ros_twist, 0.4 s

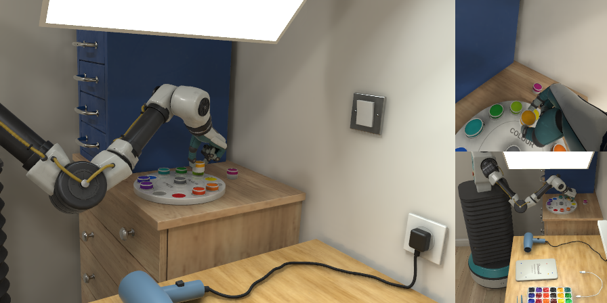R 585 -332 68, 5 37 -93, 99 -14 0, 15, tips 15 26 124, 15 67 126, 7 45 63, -10 41 57, -22 41 52. Base. Camera -275 -1099 377, 77 60 -23, 63 -78 5

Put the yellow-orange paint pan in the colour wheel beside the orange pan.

twist: {linear: {x: 0.013, y: -0.113, z: -0.040}, angular: {x: 0.00, y: 0.00, z: -0.10}}
gripper: {position: 0.000}
thumb: {thumb_x: 0.000, thumb_y: 0.000, thumb_z: 0.000}
index: {index_x: 0.000, index_y: 0.000, index_z: 0.000}
middle: {middle_x: 0.000, middle_y: 0.000, middle_z: 0.000}
ring: {ring_x: -0.001, ring_y: 0.003, ring_z: -0.002}
little: {little_x: -0.001, little_y: 0.002, little_z: -0.003}
cmd_vel: {linear: {x: 0.000, y: 0.000}, angular: {z: 0.000}}
